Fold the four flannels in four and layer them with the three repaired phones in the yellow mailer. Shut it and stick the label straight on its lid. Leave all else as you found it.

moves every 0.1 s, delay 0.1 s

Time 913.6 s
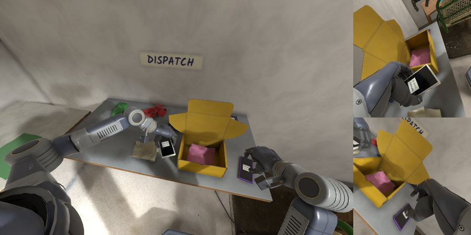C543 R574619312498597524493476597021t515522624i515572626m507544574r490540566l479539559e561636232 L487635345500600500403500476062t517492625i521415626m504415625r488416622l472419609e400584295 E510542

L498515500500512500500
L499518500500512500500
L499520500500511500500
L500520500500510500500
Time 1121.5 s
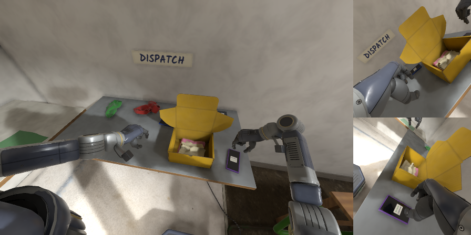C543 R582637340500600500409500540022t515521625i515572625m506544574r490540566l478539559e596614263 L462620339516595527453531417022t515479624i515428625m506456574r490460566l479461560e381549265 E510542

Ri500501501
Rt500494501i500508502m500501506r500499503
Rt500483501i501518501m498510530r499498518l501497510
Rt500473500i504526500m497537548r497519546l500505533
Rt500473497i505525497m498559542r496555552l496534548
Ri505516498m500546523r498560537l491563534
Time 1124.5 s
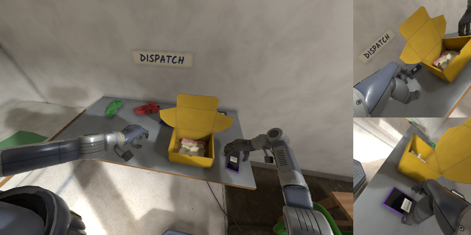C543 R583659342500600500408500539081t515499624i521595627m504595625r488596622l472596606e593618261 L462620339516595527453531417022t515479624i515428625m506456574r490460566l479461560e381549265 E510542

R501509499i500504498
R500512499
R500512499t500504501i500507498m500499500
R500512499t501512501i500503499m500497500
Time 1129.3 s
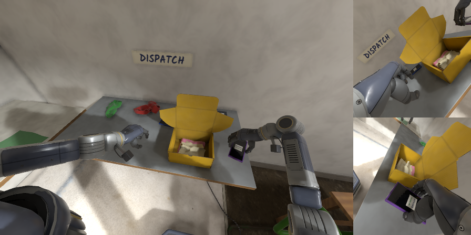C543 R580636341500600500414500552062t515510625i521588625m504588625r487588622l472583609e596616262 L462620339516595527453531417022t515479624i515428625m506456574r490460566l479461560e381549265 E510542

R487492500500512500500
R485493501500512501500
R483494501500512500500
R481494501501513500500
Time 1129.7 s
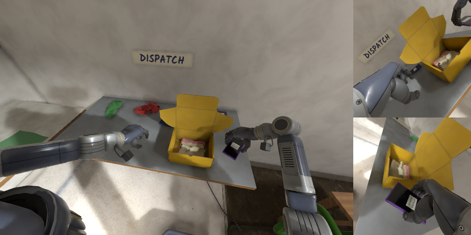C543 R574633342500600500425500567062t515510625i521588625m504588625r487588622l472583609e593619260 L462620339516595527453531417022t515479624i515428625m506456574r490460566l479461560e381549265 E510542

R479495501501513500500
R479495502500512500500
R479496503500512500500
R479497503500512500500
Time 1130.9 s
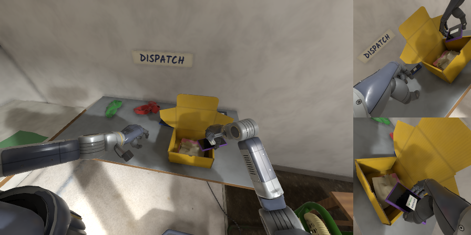C543 R543631348500600500476500597062t515510625i521588625m504588625r487588622l472583609e579623265 L462620339516595527453531417022t515479624i515428625m506456574r490460566l479461560e381549265 E510542

R474501508500512501500
R474501509501512500500
R476502508501512500500
R479502507500512500500
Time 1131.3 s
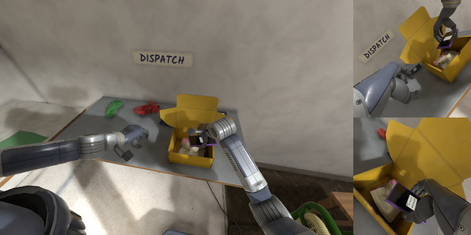C543 R533632351500600500492500600062t515510625i521588625m504588625r487588622l472583609e575622269 L462620339516595527453531417022t515479624i515428625m506456574r490460566l479461560e381549265 E510542

R483503506500512500500
R487503506501512500500
R491508504500509500500
R493512503500506501500
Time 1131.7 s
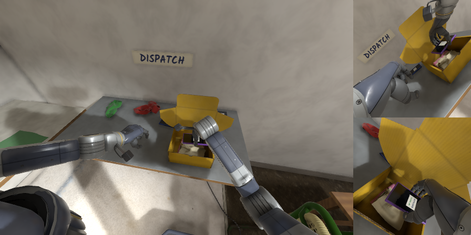C543 R525635355500600500511500599062t515510625i521588625m504588625r487588622l472583609e568619275 L462620339516595527453531417022t515479624i515428625m506456574r490460566l479461560e381549265 E510542

R495518502
R497523501500502500500
R498524500500502500500
R499521501501502500500
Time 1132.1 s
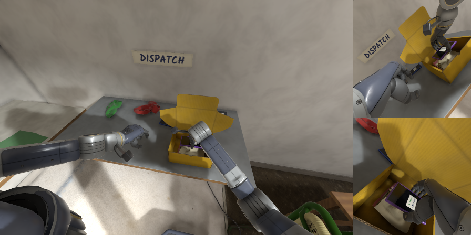C543 R523643356500600500515500599062t515510625i521588625m504588625r487588622l472583609e567621273 L462620339516595527453531417022t515479624i515428625m506456574r490460566l479461560e381549265 E510542

R499516500
R500511499e502500499
R501505499e502499501
hold
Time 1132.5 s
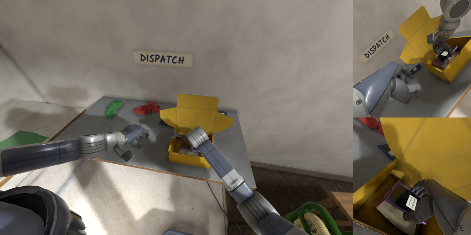C543 R523650356500600501516499599062t515510625i521588625m504588625r487588622l472583609e567623271 L462620339516595527453531417022t515479624i515428625m506456574r490460566l479461560e381549265 E510542

R501499499
hold
R501499498500501500500
R501502498
R501505499
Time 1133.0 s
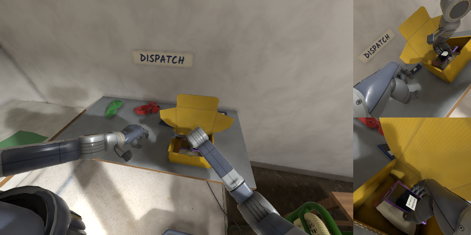C543 R523650356500600500517500599062t515510625i521588625m504588625r487588622l472583609e566623271 L462620339516595527453531417022t515479624i515428625m506456574r490460566l479461560e381549265 E510542

R502508499
R502509499
R502509499
R502509499
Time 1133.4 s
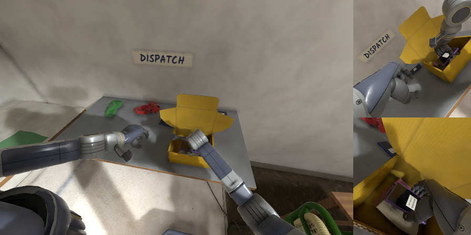C543 R523654356500600500517500599062t515510625i521588625m504588625r487588622l472583609e566624270 L462620339516595527453531417022t515479624i515428625m506456574r490460566l479461560e381549265 E510542

R502510499
R502510499
R501508499
R501506499
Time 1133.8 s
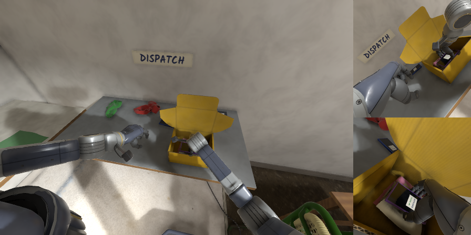C543 R524659356500600501517499599062t515510625i521588625m504588625r487588622l472583609e566625268 L462620339516595527453531417022t515479624i515428625m506456574r490460566l479461560e381549265 E510542

R501505498
hold
Rt502528495m500492499
hold
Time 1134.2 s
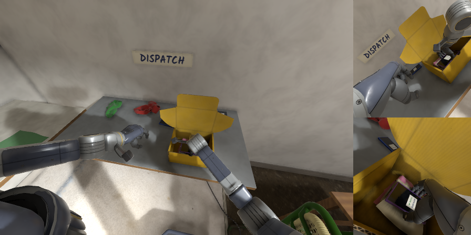C543 R524660356500600501517499599062t515510625i521588625m504588625r487588622l472583609e566625268 L462620339516595527453531417022t515479624i515428625m506456574r490460566l479461560e381549265 E510542

hold
R501500499
R501501499
hold
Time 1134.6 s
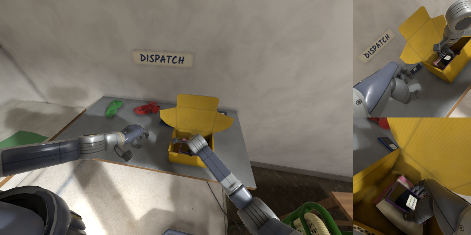C542 R524660356500600500517500599062t516510625i521588625m504588625r487588622l472583609e566625268 L462620339516595527453531417022t515479624i515428625m506456574r490460566l479461560e381549265 E510542

R501501499
hold
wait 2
R500500499t500514499i500491500m500496500r500498500
Rt500499500i500499500m500499500r500499500
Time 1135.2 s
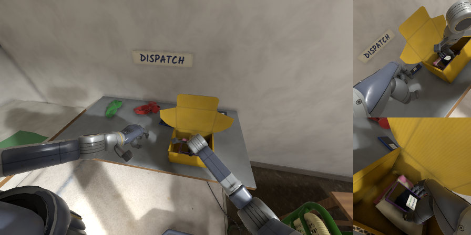C543 R524661356500600500517500599063t516510625i521588625m504588625r487588622l472583609e566625267 L462620339516595527453531417022t515479624i515428625m506456574r490460566l479461560e381549265 E510542

Rt500499500i500502500m500502500r500502500l500502500
Rt500498500i500503500m500503500r500503500l500503500
Rt500498500i500504500m500504500r500505500l500505500
Rt500492500i500506500m500506500r500506500l500509498
Ri500503500m500503500r500503500
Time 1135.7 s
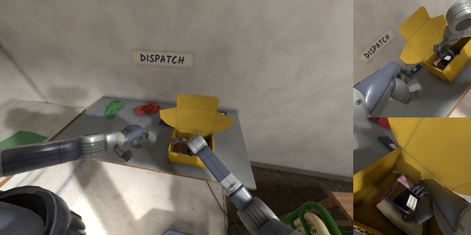C543 R524661356500600500517500599070t516507625i521591625m503592625r487591622l472588609e566625267 L462620339516595527453531417022t515479624i515428625m506456574r490460566l479461560e381549265 E510542

Rt500495500i500499500m501500500
Ri500498500r500499500
R501499499t500504500r500495500l500497501
Rt500510500i500497500m500498500l500496502
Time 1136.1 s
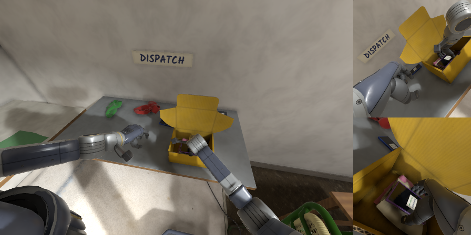C543 R524661356500600500517500599076t516501625i521592625m504593625r487592622l472594607e566625267 L462620339516595527453531417022t515479624i515428625m506456574r490460566l479461560e381549265 E510542

Rt500513500i500495501m500497500r500496500
Rt500509500m500497500r500497500l500497501
Ri500496500m500496500r500495500l501495501
Rt499497500i500499500m500498500r500501500
Rr500501500
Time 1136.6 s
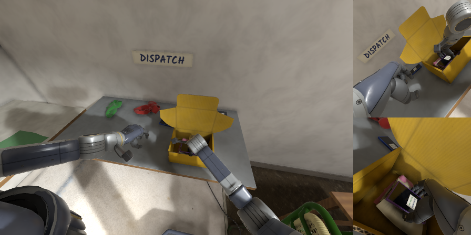C543 R524661356500600500517500599065t516509625i521589626m504590625r487588622l472588609e566625267 L462620339516595527453531417022t515479624i515428625m506456574r490460566l479461560e381549265 E510542

Rr500500499
Rr500501500
R501495499
R501489499r500499500
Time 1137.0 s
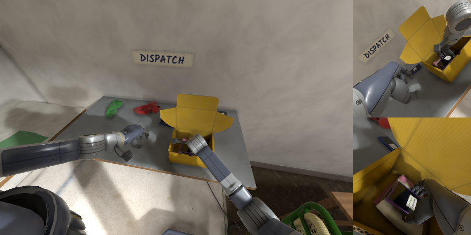C543 R524661356500600500517500599067t515507625i521589626m504589625r487589622l473586610e566625268 L462620339516595527453531417022t515479624i515428625m506456574r490460566l479461560e381549265 E510542

R501481499r501500500
R500473499t500495500i500503500m500504500r500503500l500506498
R500468499
R501466498501499500500l500505499
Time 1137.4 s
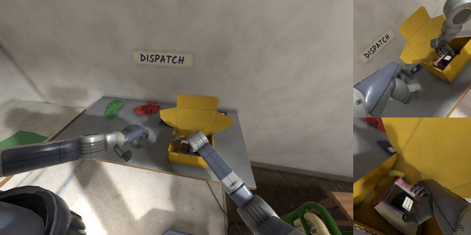C543 R524651356500600501517499599071t515504625i521590626m504590625r488591622l473589609e566623271 L462620339516595527453531417022t515479624i515428625m506456574r490460566l479461560e381549265 E510542

R501463496502498500500e505492511
R501462493504498499500
R501463490506497499500l500502499
R501467487506497499500
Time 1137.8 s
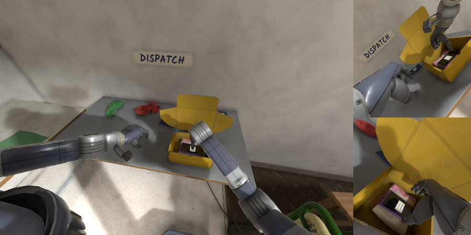C543 R524637355501600504515496599075t515502625i521592626m504593625r487592622l473592608e568621273 L462620339516595527453531417022t515479624i515428625m506456574r490460566l479461560e381549265 E510542

R502472484506497499500
R503477480507496499500
R505481475508495500500
R506483470508495500500
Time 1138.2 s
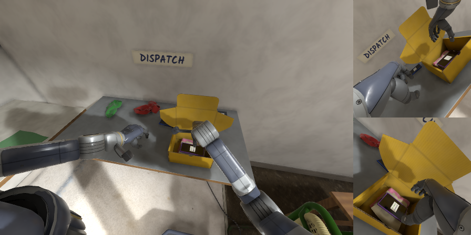C543 R525625349501599514510485598076t515502625i521592626m504593625r487592622l473591608e569622271 L462620339516595527453531417022t515479624i515428625m506456574r490460566l479461560e381549265 E510542

R507486466507495499500
R508490464507496499500e504514469
R507493467506497500500
R506496473505497500500
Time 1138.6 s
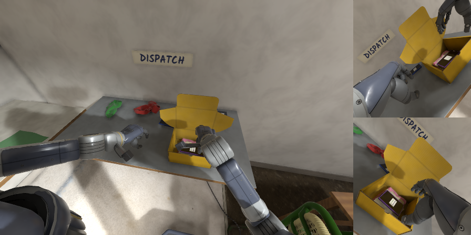C542 R527619335501596526502474596076t515502625i521592626m504593625r487592622l473591608e571629259 L462620339516595527453531417022t515479624i515428625m506456574r490460566l479461560e381549265 E510542

R504499482
R502500492501499500500
R501500498
hold
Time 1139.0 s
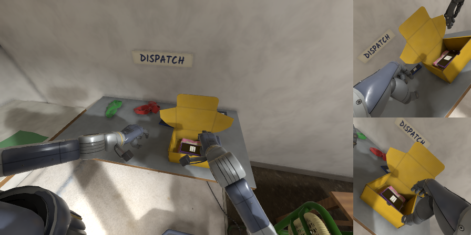C542 R529618328500595531500469595076t515502625i521592626m504593625r487592622l473591608e570632249 L462620339516595527453531417022t515479624i515428625m506456574r490460566l479461560e381549265 E510542

hold
B501502500
B502507500
B505514500
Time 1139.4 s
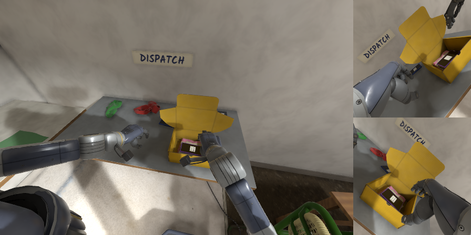C542 R529618328499595531499469595076t515502625i521592626m504593625r487592622l473591608e569632249 L462620339516595527453531417022t515479624i515428625m506456574r490460566l479461560e380549266 E510542

B507521500
L498501501500500500500 B510528500
L498501500 B512534500
B515540500
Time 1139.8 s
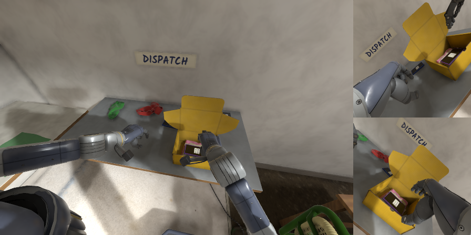C542 R529618328499595531499469595076t515502625i521592626m504593625r487592622l473591608e569632250 L462620340515595527453531417022t515479624i515428625m506456574r490460566l479461560e380549266 E510542

B516546500
B518551500
B519555500
B521558500
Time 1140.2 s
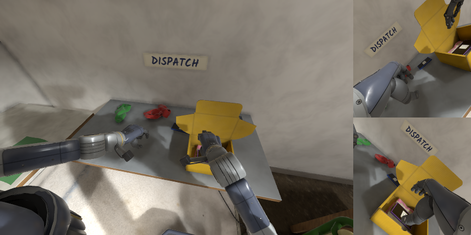C542 R529618328499595531499469595076t515502625i521592626m504593625r487592622l473591608e569632249 L462620339515595527453531417022t515479624i515428625m506456574r490460566l479461560e380549266 E510542

B521561500
B522563500
B523564500
B523565500
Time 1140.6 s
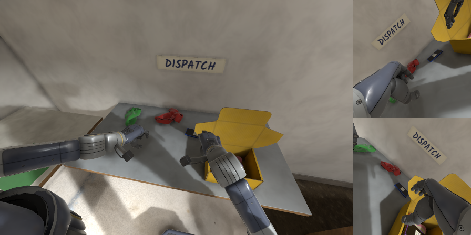C542 R529618328499595531499469595076t515502625i521592626m504593625r487592622l473591608e570632249 L462620339515595527453531417022t515479624i515428625m506456574r490460566l479461560e381549265 E510542

B522565500
B522563500
B522560500
B521558500
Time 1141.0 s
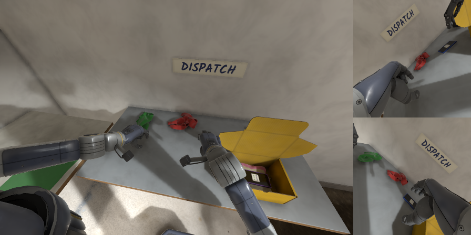C543 R529618328500595531499469595076t515502625i521592626m504593625r487592622l473591608e570632249 L463620339516595527453531417022t515479624i515428625m506456574r490460566l479461560e381549265 E510542

B519555500
B517550500
B516545500
B514540500
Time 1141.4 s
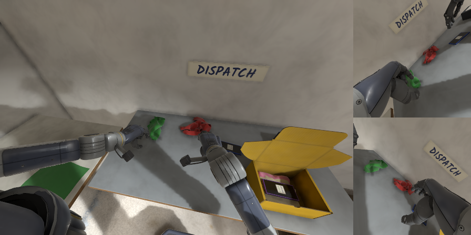C543 R529618328500595531499469595076t515502625i521592626m504593625r487592622l473591608e571632248 L463620339516595527453531417022t515479624i515428625m506456574r490460566l479461560e382549265 E510542

B512534500
B510527500
B508521500
B505514500
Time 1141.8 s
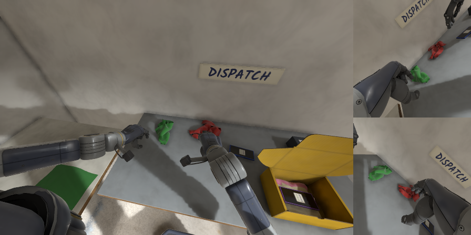C543 R530618328500595531499469595076t515502625i521592626m504593625r487592622l473591608e571633248 L463620339516595527453531417022t515479624i515428625m506456574r490460566l479461560e382549265 E510542

B502506500
hold
hold
hold
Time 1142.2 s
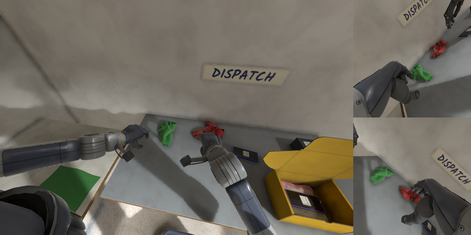C542 R529618328500595531499469595076t515502625i521592626m504593625r487592622l473591608e570633248 L463620339516595527453531417022t515479624i515428625m506456574r490460566l479461560e381549265 E510542

hold
hold
hold
hold
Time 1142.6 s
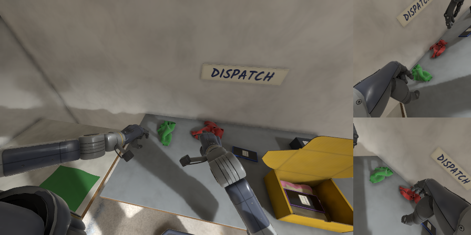C542 R529618328500595531499469595076t515502625i521592626m504593625r487592622l473591608e570632249 L462620339515595527453531417022t515479624i515428625m506456574r490460566l479461560e381549265 E510542

hold
B501502500
B506510500
B514522500
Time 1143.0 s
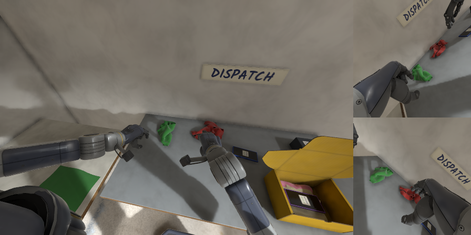C542 R529618328499595531499469595076t515502625i521592626m504593625r487592622l473591608e568632250 L462620339515595527453531417022t515479624i515428625m506456574r490460566l479461560e379549267 E510542

B518530500
B517528501
B510517501
hold
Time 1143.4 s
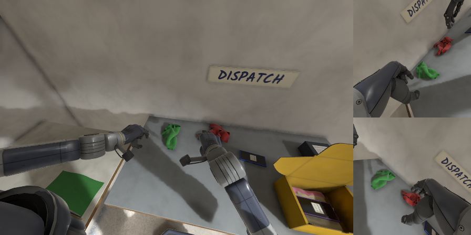C543 R529618328500595531499469595076t515502625i521592626m504593625r487592622l473591608e571632248 L463621339516595527453531417022t515479624i515428625m506456574r490460566l479461560e382549265 E510542

hold
hold
hold
hold
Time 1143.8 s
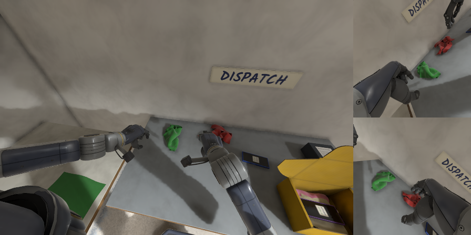C542 R529617328499595532500468595076t515502625i521592626m504593625r487592622l473591608e569633250 L462619339515595527453531418022t515479624i515428625m506456574r490460566l479461560e379549267 E510542

hold
hold
hold
hold
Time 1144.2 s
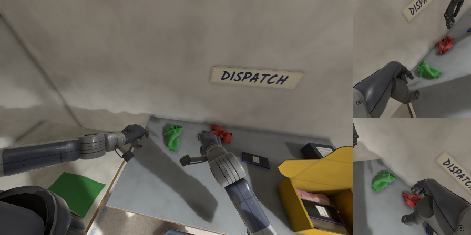C543 R529618328500595531499469595076t515502625i521592626m504593625r487592622l473591608e570632248 L463620339516595527453531417022t515479624i515428625m506456574r490460566l479461560e381549265 E510542

hold
Rt500499500i500501500m500498500
Rt500496500i498505500m500486497r500492499l499500500
Rt500491499i496510499m500464482r501466489l502480502
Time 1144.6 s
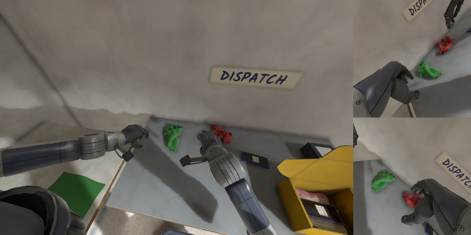C542 R529618328500595531499469595076t515501625i521592626m504592625r487592622l473591608e570632249 L462620339515595527453531417022t515479624i515428625m506456574r490460566l479461560e381549265 E510542

Rt500489499i495510499m501455459r502450465l506454488
Rt500490499i496508498m502467455r502458451l507449462
Rr501482459l502469451
Rr501496480l501493466
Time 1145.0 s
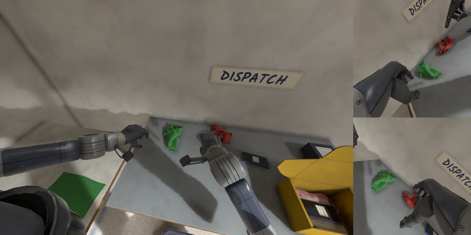C542 R529618328500595531499469595070t515490624i516604625m505546588r489543590l478546597e570632249 L462620339515595527453531417022t515479624i515428625m506456574r490460566l479461560e381549265 E510542

Rm500500496l500501486
Rm500500498r501500498l501500498
Rr500500498l501500498
Rr500500498
R502500500t500512502i500494502r500500497l500501497 L502500499t500498500i500503500
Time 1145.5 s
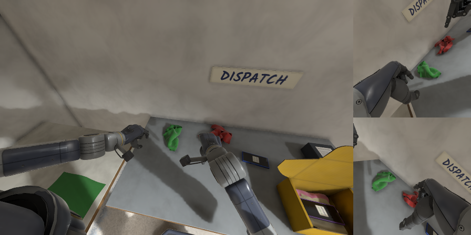C542 R529618328500595531499469595071t515488623i515605624m506544575r490540568l479538561e570632249 L462620339515595527453531417022t515479624i515428625m506456574r490460566l479461560e381549265 E510542

R505501502t500517502i500489502 L506500500t500495499i501505499m500500499r500500499l500500499
R509502505499500500500t500516501i500488501 L512501501t500498500i500502500m500500501r500500501l500499500
R513503508t500511500i500489500 L518502502t500498500i500502500m500500501r499500500
R516503511498501500500t500511499i500491499 L522503503499499501500t500495499i500505499m500500499r500500499l500500499
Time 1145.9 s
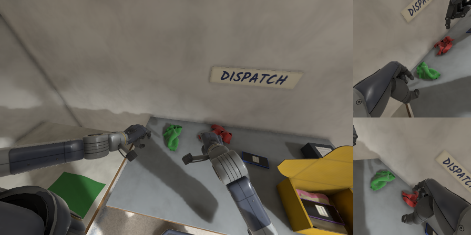C542 R532618330500595530499470595049t515504625i515593626m506544575r490540566l479539559e570632249 L466621340516595527453531417017t515476624i515431625m506457574r490460566l479461559e381551268 E510542

R519505513t500514500i500489500 L525503504t500501500i499500500m499500500r500499500l500501500
R521506515498501500500t500514500i499488500 L529504505499500501500t500496499i500504499m500500499r500500499
R522507516498501500500i499488500 L531505505499499501500t500501501i500499501m500500501r500500501l500500501e517514536
R522508517498500500500t500502500i500490500 L531506506t500498500i500502500e521514536
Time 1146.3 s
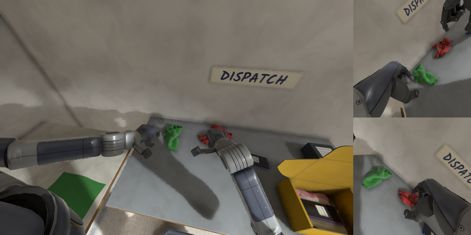C542 R539621336500596527501473596028t515519624i515580626m506544575r490540566l479539559e573632250 L477623342514596525453529416013t515474624i515433625m506457574r490460565l479461559e385557280 E510542

R522509517497500500500t500501500i500494500 L531507507t500495499i501506499m500500498r500500498l500499498
R522509516497501500500t500499500i500498500 L530508507499500501500t500501500i499500500m500499500r500500501l501500500
R521509516498501500500t501505499i501494499m500500498r500501499l500500499 L529508507499499501500t500501500i500498500r500500501
R521509516498501500500t501500500i500498500m500500499r500501500l500501500 L529508508499499501500i499496501m500500502r500500501
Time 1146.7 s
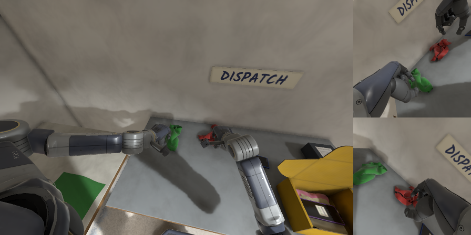C543 R550626345500598522502478598022t515521624i515572625m506544574r490540566l479539559e576630252 L492627346513596523454527415012t515472624i515434625m506456573r490460566l479461559e398566298 E510542

R521510517498501500500t500504499i500494499r500500499 L529508509e528509525
R521510517498501500500t500499500i500501500m500500501r500500501l500500501 L529508509499500500500e529506523
R520511516498501500500i500501500 L528509509499499501500
R520511516498501500500 L527509510
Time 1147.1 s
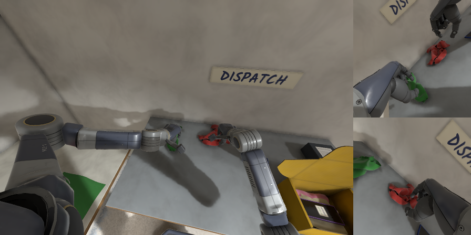C543 R558630352501598519503481598018t515523624i515569625m506543573r490540566l478539560e578628254 L503631350512597522454525415013t515473624i515432626m506456575r490460566l479461559e407568306 E510542

R520511516497501500500 L527510510499499500500
R519512517497501501500 L526510511499499500500
R518513517497500501500 L526511511499498501500e529508513
R518513516497501500500 L525512512499498501500e531506512
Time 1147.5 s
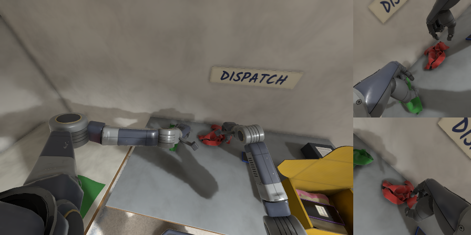C543 R566636360500599514504486599020t515522624i515571625m506543574r490540566l478539560e581625258 L515636355510597520456522413013t515473624i515432626m506456575r490460566l479461559e419573313 E510542

R518514516496501500500 L525513512e530506510
R517515516496501500500 L524513513499499500500
R517515516497501500500 L524514514499498500500
R516515516497501500500 L523514514499498500500
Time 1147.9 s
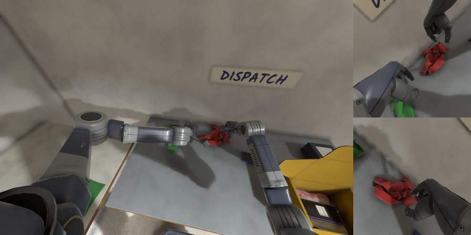C543 R575643368500600507505493600020t515522624i515571625m506543574r490540566l478539560e585620265 L527642362509598518458520412013t515473624i515432626m506456575r490460566l479461559e435577318 E510542

R515515515497500500500 L522513513499499501500
R514515514497500500500 L520512513499499501500
R512513512497501500500 L517512511
R509510510498501500500 L513510509500499500500e520503500
